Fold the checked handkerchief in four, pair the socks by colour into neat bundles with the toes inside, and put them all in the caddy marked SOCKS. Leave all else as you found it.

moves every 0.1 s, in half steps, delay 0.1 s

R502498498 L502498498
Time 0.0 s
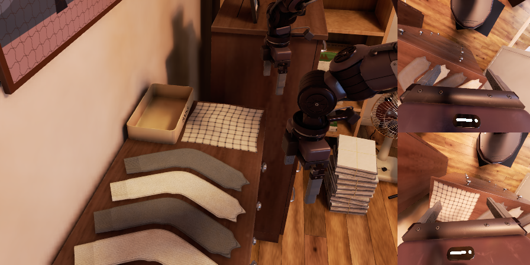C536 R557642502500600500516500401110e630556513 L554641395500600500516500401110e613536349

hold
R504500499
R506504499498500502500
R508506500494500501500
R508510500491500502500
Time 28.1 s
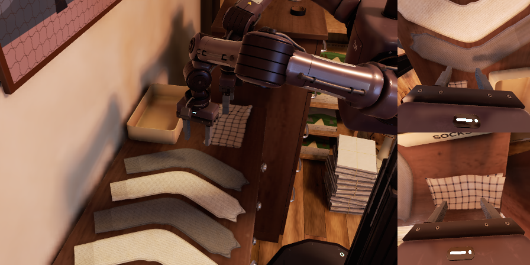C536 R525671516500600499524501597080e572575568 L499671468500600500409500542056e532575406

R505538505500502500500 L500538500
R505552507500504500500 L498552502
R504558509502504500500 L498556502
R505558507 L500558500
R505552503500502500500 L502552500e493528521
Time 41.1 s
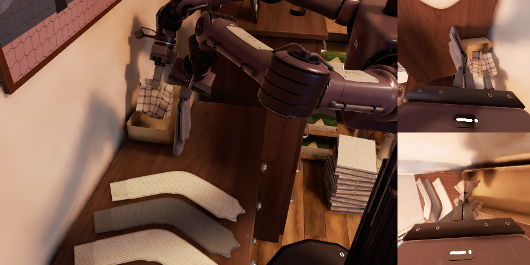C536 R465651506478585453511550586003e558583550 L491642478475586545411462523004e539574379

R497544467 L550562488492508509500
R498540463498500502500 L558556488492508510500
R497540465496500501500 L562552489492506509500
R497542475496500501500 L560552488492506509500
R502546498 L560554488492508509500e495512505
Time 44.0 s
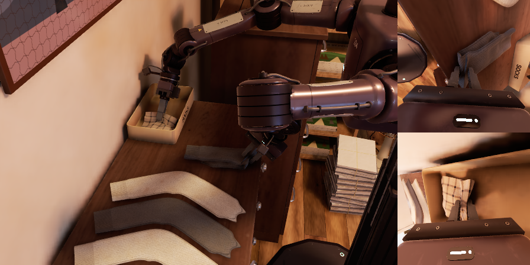C536 R466685516476580445509558581016e559603553 L538687468460587530430450551020e531589391

hold
R507494514 L511486494500500500518
R512490529 L519472488498498498500
R516484542501510496500 L521456488494494491500
R517476545501520494500 L517446489490492481500e509448508
R517460536502528492500 L503442488487490477500e515442495
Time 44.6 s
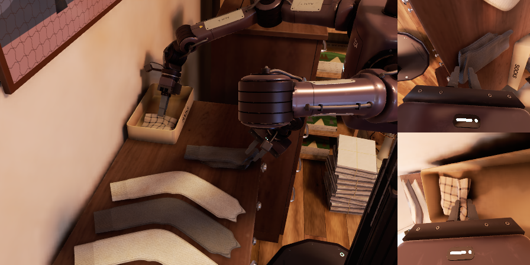C536 R468683523475581447514557581016e562601560 L541680466464589527426455551026e532582391

R518446520502534490500 L487444483485488476523e517460477
R515436507503536488500 L469458471485488476500e518478463
R514436501503534488500 L458476458485490474500e519490461
R517438497504534489500 L453490451485490474500e513500468
R523442499504534489540 L452496449487488477500e509504477
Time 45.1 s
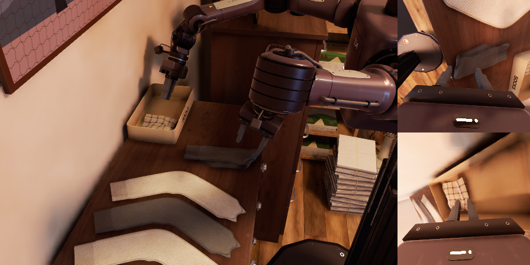C536 R471668528467585458544553572016e569593570 L533670459484598510414481547056e537575383

R541458499502534490540 L453500451487490477500e504500489
R557476500502536490540e529484529 L455500454488492479500
R566488500503536488540 L455500454492494488500
R568492498503534488540 L453500451
R568494496503534488540 L453500451
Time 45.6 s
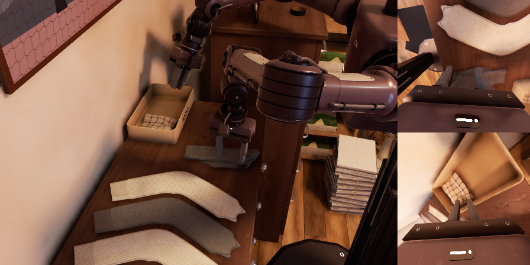C536 R482660528464589471569546556024e576589577 L521670447501600500409500541056e539576379

R566494496502534490531 L454500449
R566496496502534490500 L454500449
R566496498503536488500 L453500453
R566496498503536488500 L453500453
R566496498503534488500 L453500453e506498493
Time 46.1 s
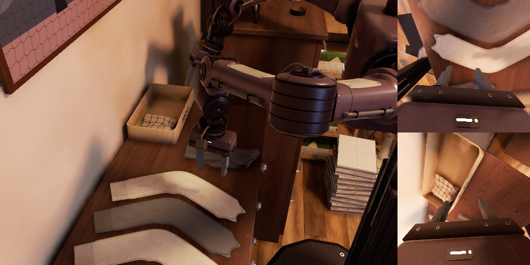C536 R502659527466593486589536528070e584588583 L506670432501600500409500541056e543578371

R566496498503534488500e502482498 L455498454e502496498
R564496497503536488500e501464494 L455498452
R558496498503536488500e498454489 L455500452
R551496499503534488500e493458484 L458500456
R541496499503534488500e487456477 L467500464
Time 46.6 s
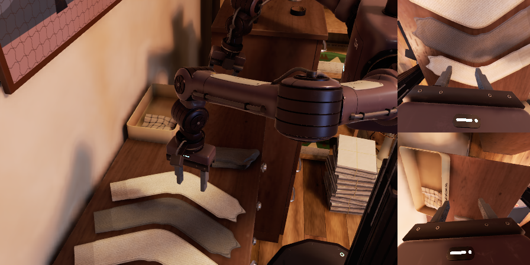C536 R519658527473596498596527497070e585579582 L493670419500600500409500541056e544577370

R529498500503532488500e483456472 L475500474
R516498501501520494500e488472479 L486498487
R508498500500508498500 L497498495
hold
hold
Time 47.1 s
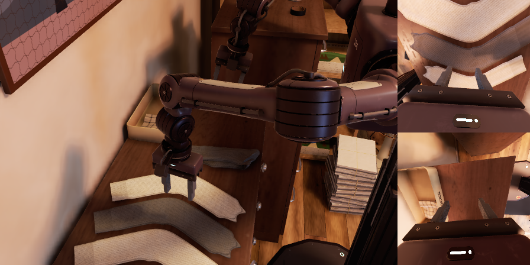C536 R523658526480598505596521479070e584573578 L488671414500600500409500541056e544578370

hold
hold
R500500500 L504498501
R500500502
R502500502
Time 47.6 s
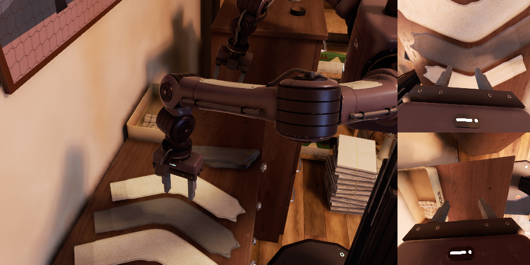C536 R523658526480598505596521479070e583573578 L488670414500600500409500541056e544578370

hold
hold
L502518502
L500538502
L500552502
L498558502
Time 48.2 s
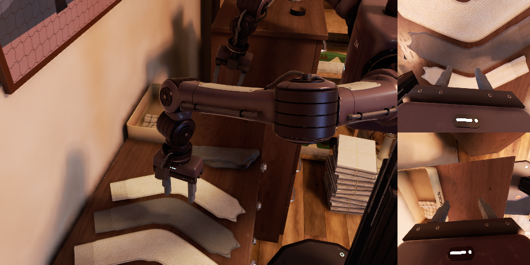C536 R523658527480598504596521479070e583573578 L488675415500600500409500541056e543579371

L500558502500500502500
L502552502e485536513
L502538502e487532512
L502524500
L502510500
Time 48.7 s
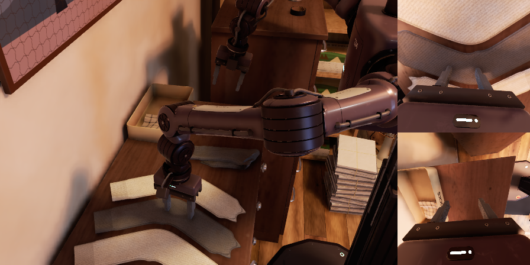C536 R523658527480598505596521479070e583573578 L487690415500600500409500541056e539588373

hold
hold
L502506498500500500490
L502506498500500500490
L504506499500500500490
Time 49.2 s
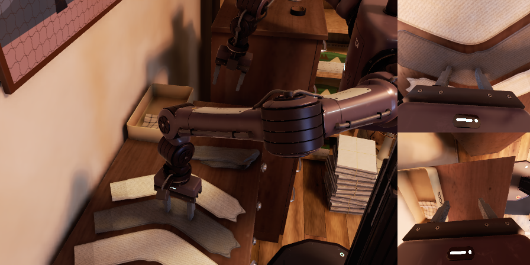C536 R523658527480598504596521479070e583573578 L487690415500600500409500541056e539588373

hold
L502506498500500500490
L502506498500500500490
L502506498500500500490
L502506498500500500490
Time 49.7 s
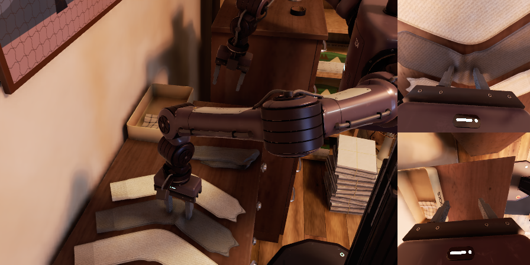C536 R523658527480598504596521479070e583573578 L487690415500600500409500542043e539588373

L502506498500500500490
L504506499500500500490
L504506499500498500490
L505506497500498500490
L505506497500500500491
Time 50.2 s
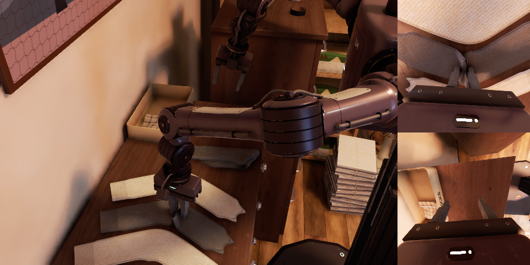C536 R523658527480598504596521479070e583573578 L487690416500600500409500541017e539588373

L503506497498500500492
L502506498498500500495
hold
hold
hold
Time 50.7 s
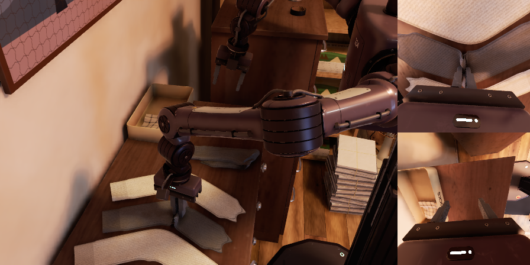C536 R523658527480598504596521479070e583573578 L487690416500600500409500541008e539588373

hold
hold
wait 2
L505484497504500499500
L505460497509500496500
L502430498513500495500
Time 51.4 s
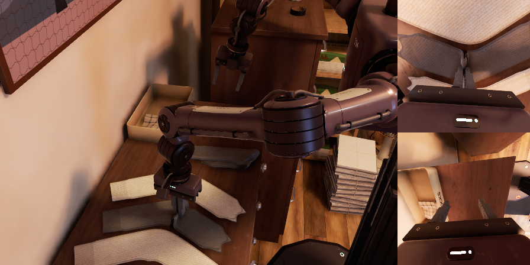C536 R523658527480598504596521479070e583573578 L487688415500600502409500541004e540588372

L504408501518500492500
L504396501519500490500
L504394501518500492500e513466495
L502396502520500492500e512458501
L503396505521500490500e508452510
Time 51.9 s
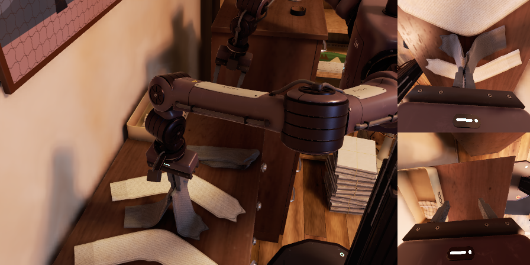C536 R523658526480598505596521479070e583573578 L487662415507598518409499541004e545580366

L503398513519500490500e504448521
L502404527518500492500e500448529
L503418554518500494500e495460532
L504438577517498497500e492478527
L507464593511494504500e494498511
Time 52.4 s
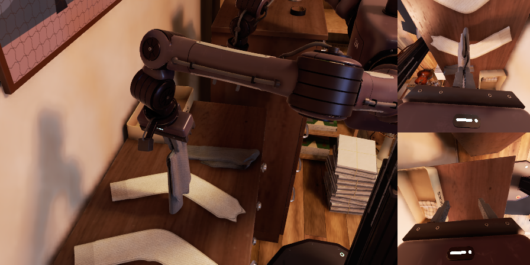C536 R523658526480598505596521479070e583573578 L487636426514592537408498540004e548567371

L505480601507492514500e494510501
L505488603506490518500e492514500
L505492603506490518500e486518507
L505492603506490520500
L504492605508488520500
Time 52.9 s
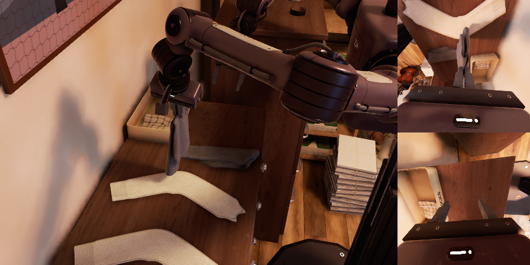C536 R523658526480598505596521479070e583573578 L488633451500591542407485533004e546569371

L505492603508488518500
L504492597506490518500
L503492582506490520500e482494535
L503494562506490518500
L504496531504494511500
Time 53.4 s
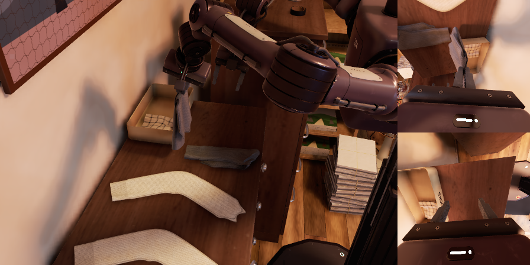C536 R523658527480598504596521479070e583573578 L488631477480586546408467522004e541570379

L504498509
L502498498
hold
hold
hold
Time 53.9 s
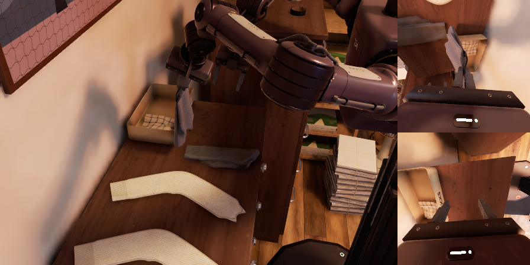C536 R523658527480598504596521479070e583573578 L488631479477585547409464520004e541569381

L503498497
hold
hold
hold
hold
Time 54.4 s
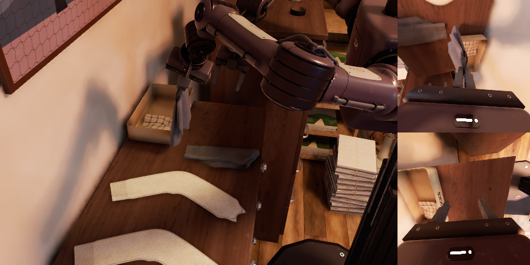C536 R523658527480598504596521479070e583573578 L488631479477585547409464520004e541569380

hold
hold
hold
hold
hold
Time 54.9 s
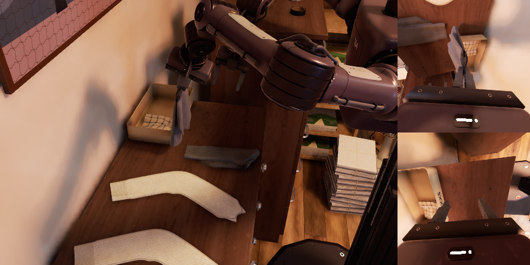C536 R523658527480598504596521479070e583573578 L488631479477585547409464520004e541569380

hold
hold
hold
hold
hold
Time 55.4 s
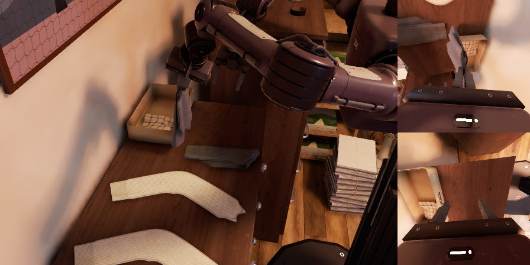C536 R523658527480598504596521479070e583573578 L488631479477585547409464520004e541569380

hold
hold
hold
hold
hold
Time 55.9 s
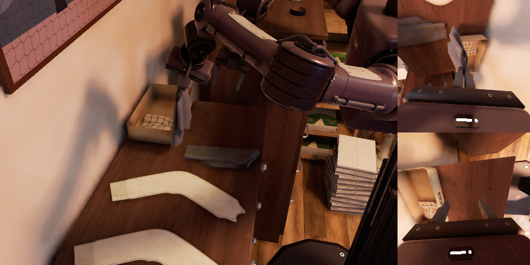C536 R523658527480598504596521479070e583573578 L488631479477585547409464520004e541569380

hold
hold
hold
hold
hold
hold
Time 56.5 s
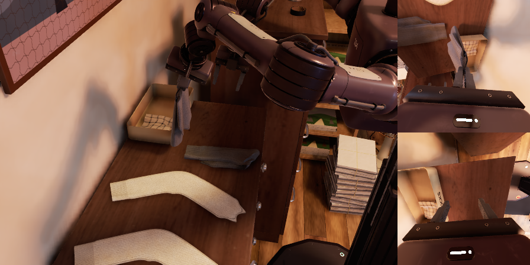C536 R523658527480598504596521479070e583573578 L488631479477585547409464520004e541569380

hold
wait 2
L509522498497502503500
L517546496494504509500
L530560492492506510500
L541564490492508509500
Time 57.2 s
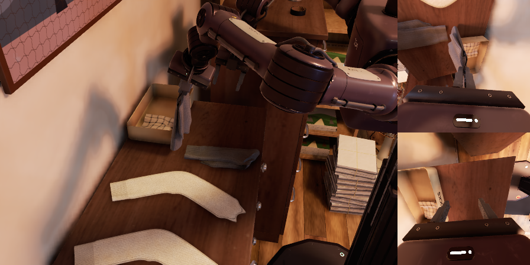C536 R523658527480598504596521479070e583573578 L490636479475586545410462522004e540571380

L549562490492508509500
L556558487492506509500e499510494
L560554486492506509500
L560552488492508509500
L560552488492508509500
